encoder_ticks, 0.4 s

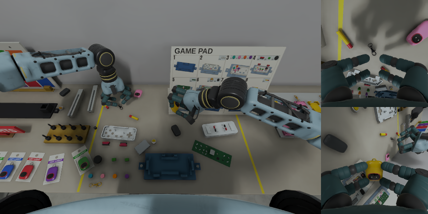R joints 46 57 -61 129 68 -51 -1, 425 -49 877, 29 64 -71, 30 64 71, 22, tips 19 -20 108, 19 19 107, -19 18 106, -19 -18 107. L joints 94 40 -110 89 103 -77 157, 480 182 817, -17 -6 -98, 36 -93 0, 17, tips 18 17 109, 19 -17 109, -19 -17 109, -19 17 109. Torso joints 632. Base. Head 0 56. Camera 125 0 1319, 56 0 -83, 0 -100 0
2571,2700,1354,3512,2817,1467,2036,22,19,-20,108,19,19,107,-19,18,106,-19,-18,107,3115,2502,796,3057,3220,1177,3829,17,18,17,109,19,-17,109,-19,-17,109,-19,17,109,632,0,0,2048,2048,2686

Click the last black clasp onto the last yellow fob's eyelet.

2571,2700,1354,3513,2817,1468,2036,8,19,-11,103,19,3,92,-19,5,98,-19,-4,97,3111,2503,795,3057,3217,1184,3832,17,18,16,110,19,-16,109,-19,-17,109,-19,17,109,632,0,0,2048,2047,2685
